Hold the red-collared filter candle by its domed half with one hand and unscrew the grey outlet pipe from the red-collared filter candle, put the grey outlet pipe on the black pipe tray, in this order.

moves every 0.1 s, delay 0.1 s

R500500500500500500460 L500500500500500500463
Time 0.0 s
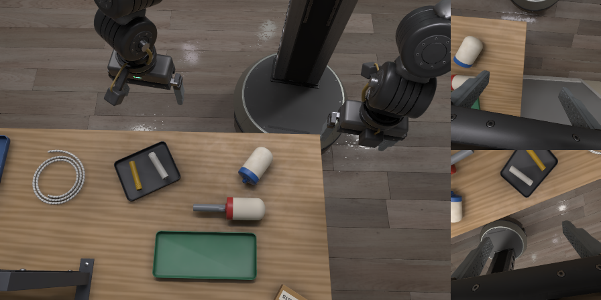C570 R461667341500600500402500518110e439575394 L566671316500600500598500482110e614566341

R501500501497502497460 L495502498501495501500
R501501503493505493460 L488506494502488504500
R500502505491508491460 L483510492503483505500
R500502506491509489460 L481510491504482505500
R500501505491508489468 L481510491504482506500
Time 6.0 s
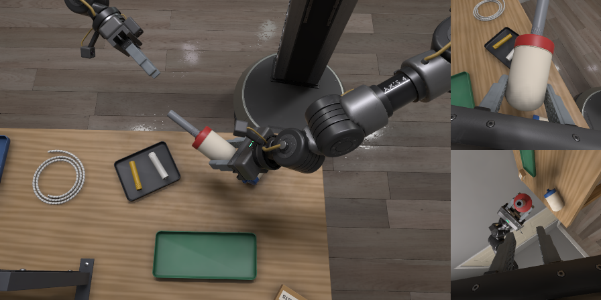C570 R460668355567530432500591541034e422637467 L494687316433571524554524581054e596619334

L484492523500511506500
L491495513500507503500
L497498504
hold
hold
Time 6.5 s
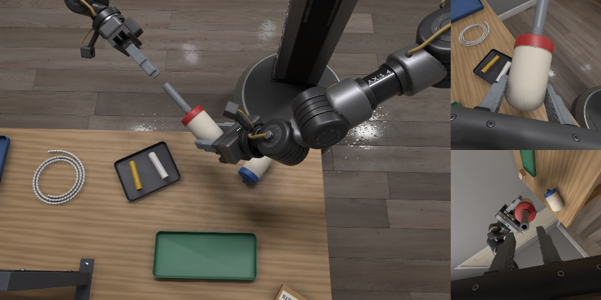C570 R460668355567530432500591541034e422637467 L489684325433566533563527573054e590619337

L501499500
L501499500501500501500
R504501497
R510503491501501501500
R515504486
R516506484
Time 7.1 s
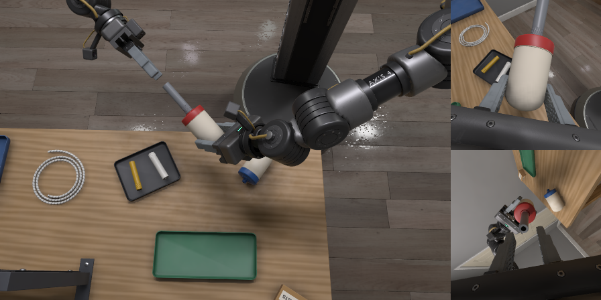C570 R462668353566531432500591541034e421636465 L489684325433566533563527573054e591620337

R514506485
R511505489
R507503493500500500466
R504501497e499499494
R502500499e501507500
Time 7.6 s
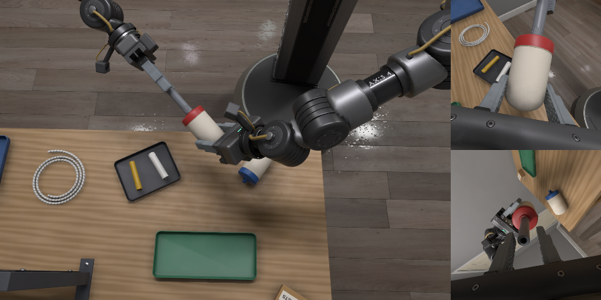C570 R469671346566531432500591542034e417627455 L489684325433566533563527573054e591620337

hold
hold
hold
hold
hold
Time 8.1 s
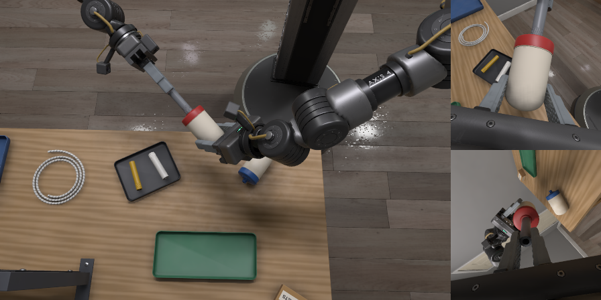C570 R469671346566531432500591541017e418629456 L489684325433566533563527573054e591620337

R500500500486493515500e502509503
R500500500471486531500
R501500501465484537500
R501501501465484537500
R500500500465483537500e499497498
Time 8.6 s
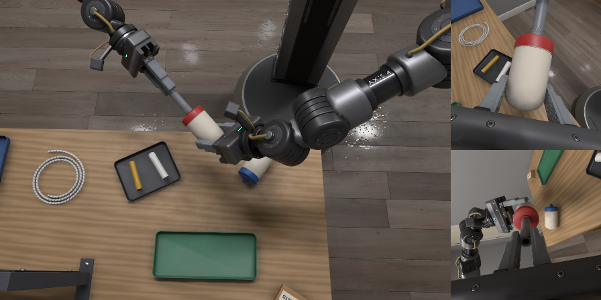C570 R469671346566531431457590500017e418630456 L489684325433566533563528572054e590619337

R500500500465483537500
R501500500465484537500
R501500500465484537500e501503501
R500500500465483538500
R500501500465484537500
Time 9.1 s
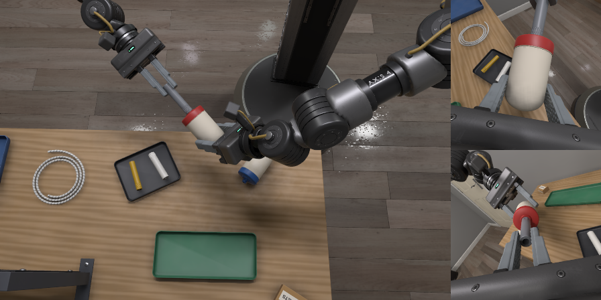C570 R469671346566531432425525439017e418629456 L489684325433566533563528573054e590619337

R500501500464484537500e500501500
R500501500464484538500e501505502
R500500500465484537500
R500500500465484537500e500500501
R501500500465484537500e500501500
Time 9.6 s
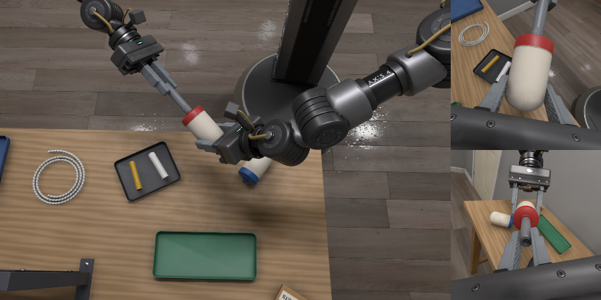C570 R469671346566531432461436434017e418629456 L489684325433566533563527573054e590619337

R501501499465484537500
R500500499464484537500
R500500500465484537500e497483495
R500500500466485535500e498480491
R501500500468486534500e496462481
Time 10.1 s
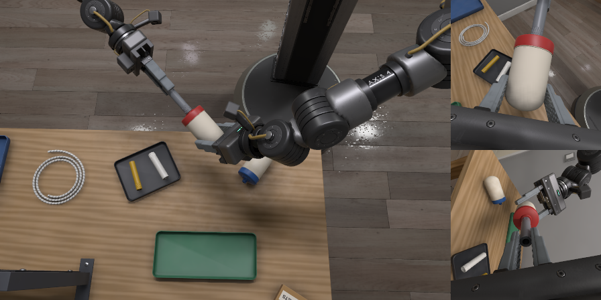C570 R469671346566531432532406489017e417626454 L489684325433566533563527573054e590619337

R500500499468486534500e496455474
R501501500466484536500
R501500499465483537500e500483486
R500500500466484537500
R500500501465484537500
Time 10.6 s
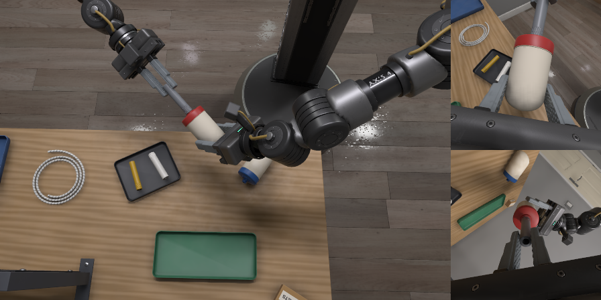C570 R469671346566531432574457552017e416611446 L489684324433566533563527573054e591620337

R501500500465484537500
R501500500465484537500e501488489
R501500500465484537500
R500500499465483538500
R500501499465484537511
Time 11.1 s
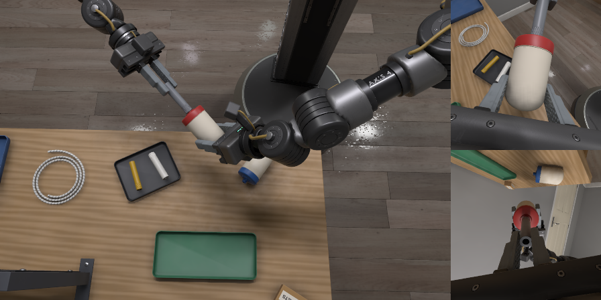C570 R469671346566531432552547571017e416605441 L489684325433566534563528572054e591620337

R500501500475489527500 L500499501500499500500
R500500500488495514500
R501499500496498505500
hold
hold
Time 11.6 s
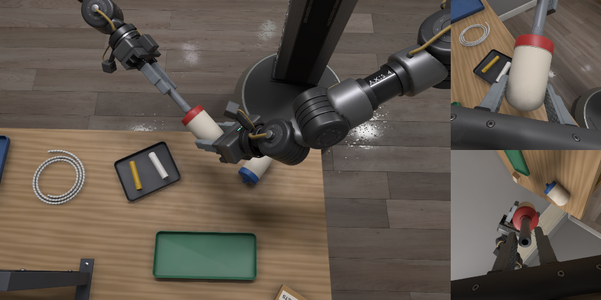C570 R469671346566531432521580557028e417603439 L489684325432566533562527573054e591619337

hold
hold
R500499501515507484500
R500499501530514469500
R500500500536517463500e499507507
R501500500537518462500 L500499500
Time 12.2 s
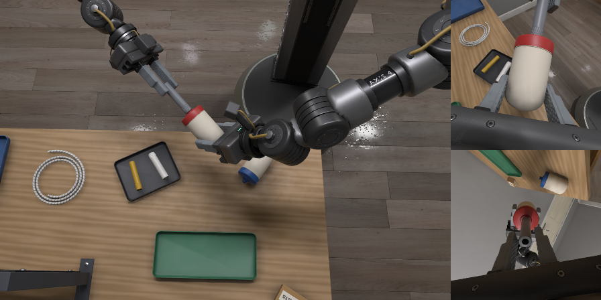C570 R469671346566531432549551571028e416605441 L489684325432566533562527573054e591619337

R501500500537518462500
R500499501536517462500
R500500501536517463500e500506507
R500500500536517463500
R501500500537517462500
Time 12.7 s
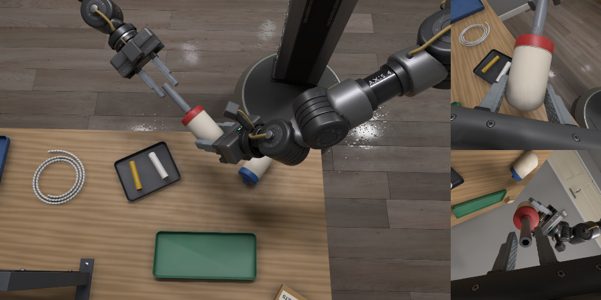C570 R469671347566531432574457552028e416609445 L489684325433566533563527573054e591620337

R501499500536518462500
R500499500537518462500
R500500501537517462500
R501500500536517463500
R501500500536517463500
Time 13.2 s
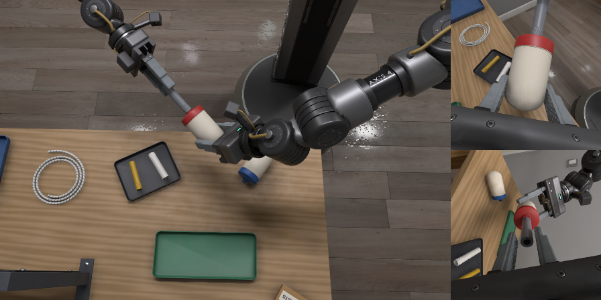C570 R469671347566531431527405483028e416614449 L489684325432566533562527573054e591620336

R500499500537517462500
R500500500537517463500
R501500500537518462500
R501499501536517463500
R500499501536517462500
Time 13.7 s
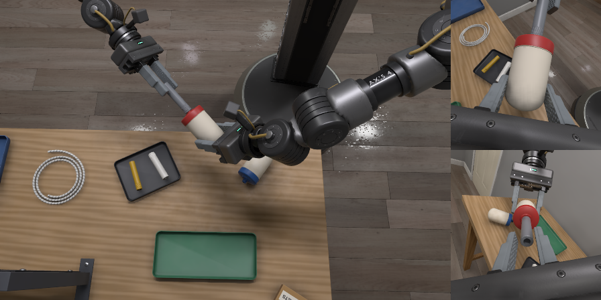C570 R469671346566531431454445431028e416617450 L489684325432566533562527573054e591620336

R500500500537518462500
R500500500537518462500
R501500501536517462500
R500499500536517462500
R500499500537517462500
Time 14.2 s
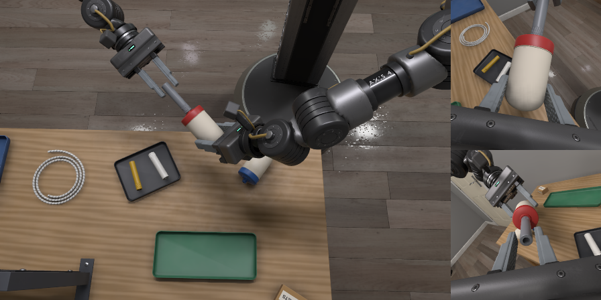C570 R469671346566531431425538446028e416617451 L489684325432566533562527573054e591620336

R501500500537517462500
R501500500534516465472
R501500500522511477500
R501499500509504490500
R500500500503501497500
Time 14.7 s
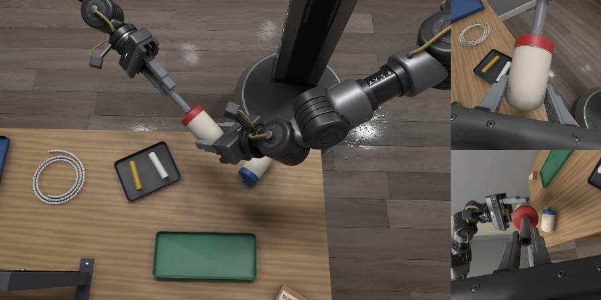C570 R469671346566531431455589498017e416618451 L489684325433566533563527573054e591620337

hold
hold
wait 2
R501499500485493516500
R501499500470486532500
R501500501464483537500
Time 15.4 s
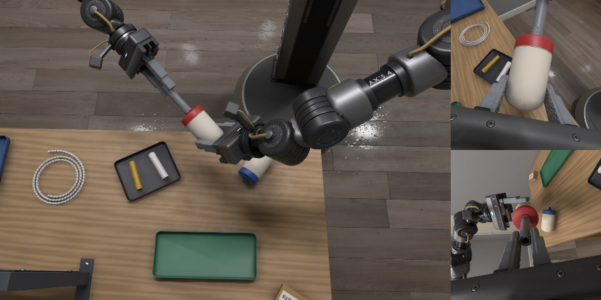C570 R469671346566531432449585490017e416618451 L489684325432566533562527573054e591620336

R500500501463483538500
R500500500463483538500
R500500500464483538500
R501500500464483538500
R501500500464483539500
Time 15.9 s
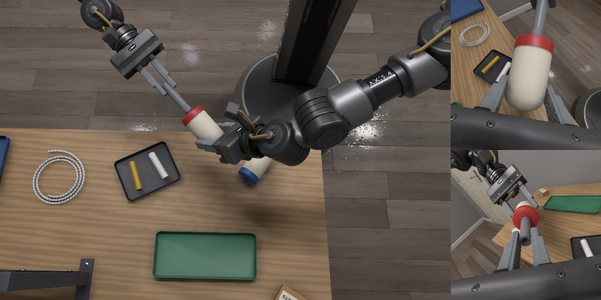C570 R469671346566530431426509433017e416618451 L489684325432566533563528573054e591620336

R501500500464483539500
R500500500464483539500
R500500501464483538500
R501500500463483538500
R501500500463483538500
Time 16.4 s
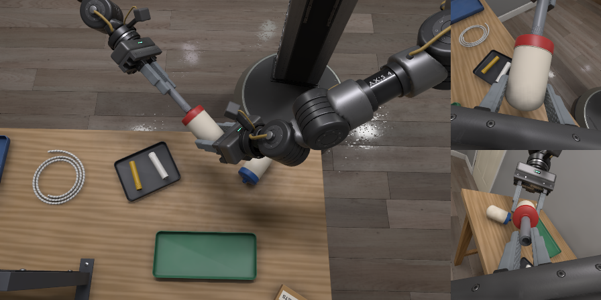C570 R469671346566531432474424441017e416618451 L489684325432566534563528573054e591620337

R501500500464484538500
R501500501464483538500
R501500501463483539500
R501500500464483538500
R500500500464483538500
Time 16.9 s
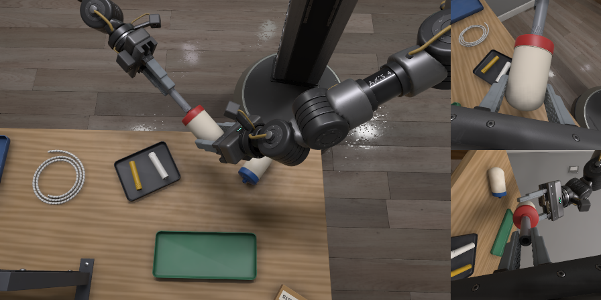C570 R469671347566531432547412506017e416618451 L489684325433566533563528572054e591620337

R500501500464483538500
R501501501464483538500
R501501501464483538500
R500500500463483539500
R500500500464483539500
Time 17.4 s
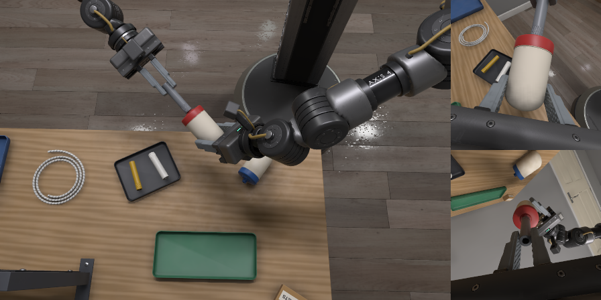C570 R469671347566531432574485565017e416618451 L489684325433566533563528572054e591620337

R500500500464484538500e500493497 Le500501499
R500501500464483538500e499488493
R500501500466484536511e499483491
R500500500477490525500
R500500500491496511500
